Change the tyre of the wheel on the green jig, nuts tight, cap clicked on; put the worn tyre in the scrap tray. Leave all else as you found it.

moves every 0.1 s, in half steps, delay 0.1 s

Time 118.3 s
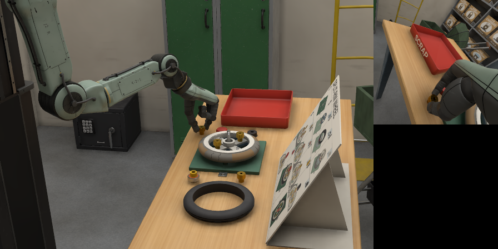C524 R504690681500600500591500541006t519537649i521572650m508554576r487552568e414632607

Rt500499500i500501500
R500502500
Rt500499500
Rt500499500i500501500
Rt500497500i499502500
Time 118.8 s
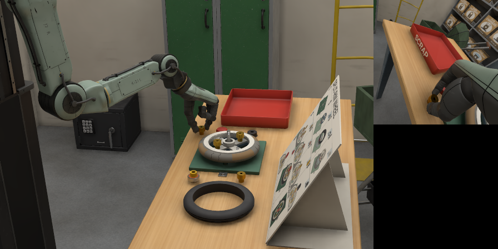C524 R504690681500600500591500541009t519536649i521574650m508554576r487552568e414633607

Rt500494500i499507500m500500502r500499503
Rt500495500m500497505r500499506
Rt500498500m500499508r500499506
Rm500500505r500499507
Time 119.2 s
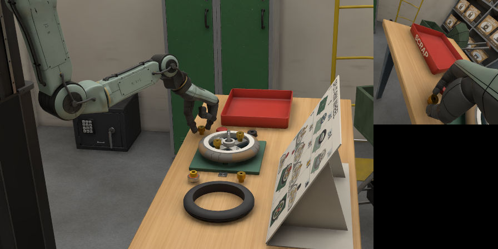C524 R504690681500600500591500542016t519531649i520580650m508553578r487551570e414633607

Rm500500503r500499506
R500496500m500500503r500498505
R500480500
R500458498500502500500m500500503
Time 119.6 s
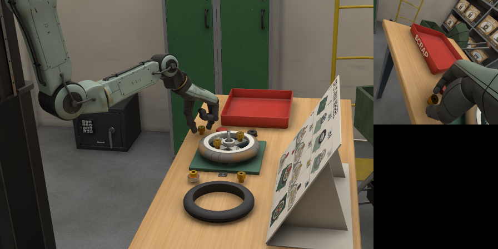C524 R504690681500600500591500541017t519531649i520581650m508552584r487549578e414633607

R502444488500514500500m500500503
R505438474500530500500
R510442449500544500500m500500503
R516448426500554500500m500501502
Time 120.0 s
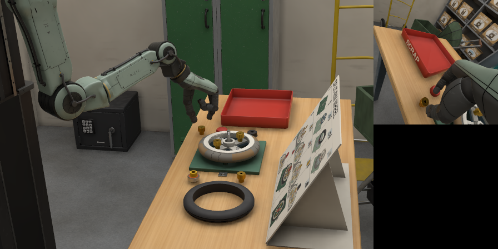C524 R504679679501600500595499531017t519531649i520581650m508552587r487548579e414633607

R519454412500558502500
R522458408498560502500
R522464406498560500500
R522470406498560500500
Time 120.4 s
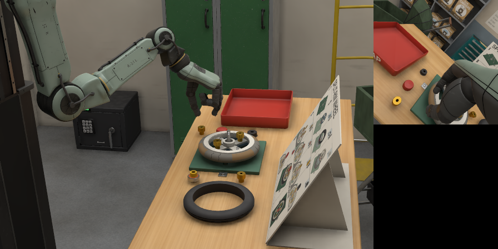C524 R508668661500600501599500490017t519531649i520581650m508552589r487548579e414633606

R520478406498560502500
R520488408498562502500
R517516424498558500500
R512542447498548500500
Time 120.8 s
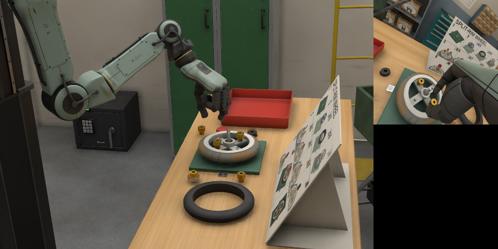C524 R512663641500600501585501447017t519531649i520581650m508552589r487548579e417632606

R507558473498530500500
R504560491
R500550498
R498532500
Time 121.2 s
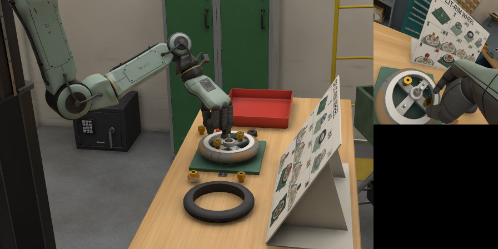C524 R514674634501600501570500429017t519531649i520581650m508552589r487548579e418632607

R498516500
hold
hold
hold
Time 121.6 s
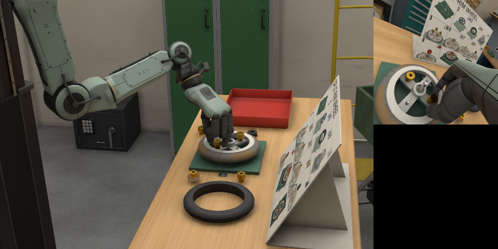C524 R514679634501600500570500429017t519531649i520581650m508552589r487548579e417632606

R491498492500500502500t500502500i500498500
R483498484t501506499i501494499m500500499r500500499
R478500496t500502500i500498500m500500501r500500501
R483502513
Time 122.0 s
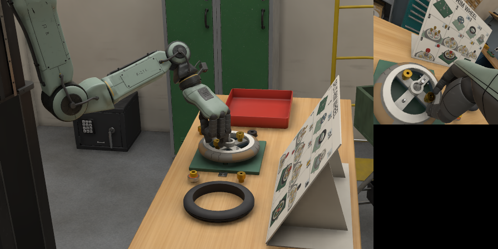C524 R512679632500600500570500429012t520534648i521578650m508552589r487548579e416632605

R508500532498500500500r500500501
R534500537
R545500511
R539500477i501494499
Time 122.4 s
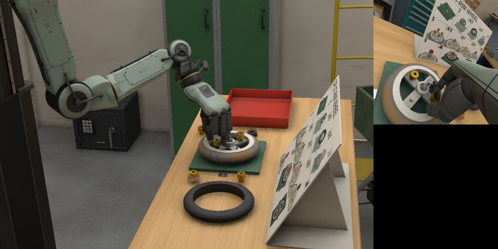C524 R515679637500600499570500429015t519533649i520581651m508552590r487548580e419632608

R506498456i500498500
R469498457i500499500
R452500487i500501500
R457500520t494507499
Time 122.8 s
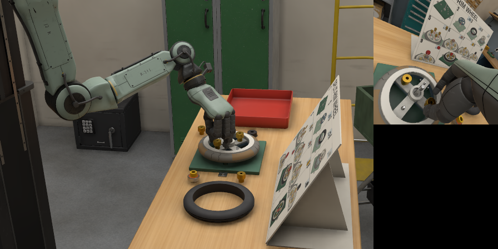C524 R514679630500600500570500429018t522529650i520579650m508552590r487548580e418632606

R496500544t498503499
R531502541t500501500
R547502511
R539500477t501499500i501494499
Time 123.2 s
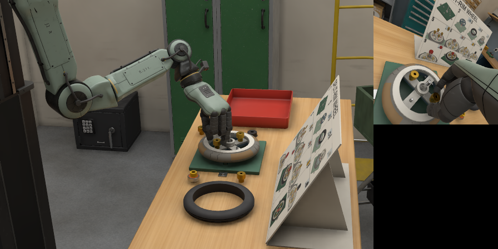C524 R515679637500600499570499429014t519534649i520582650m508552590r487548580e418632608

R504498456i500498500
R469498459
R453500489
R459500521t494506499
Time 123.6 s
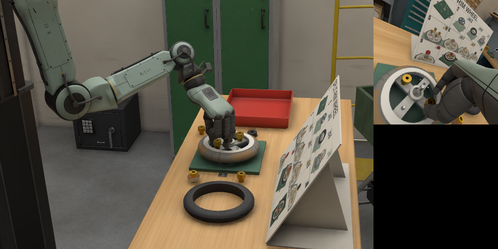C524 R516678631500600500570500429019t524528650i521579650m508552590r487548580e418632606

R494500542
R529502540t500501500
R546502513
R541500477i501495499
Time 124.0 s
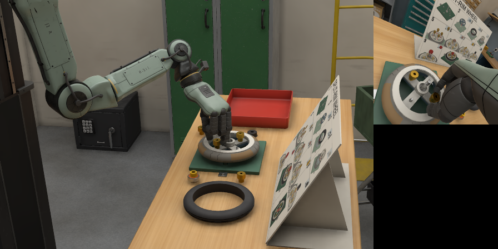C524 R515679637500600499570499429014t519533649i520581651m508552590r487548580e418632608

R506498456
R469498457
R452500487i500501500
R457500520t493506499
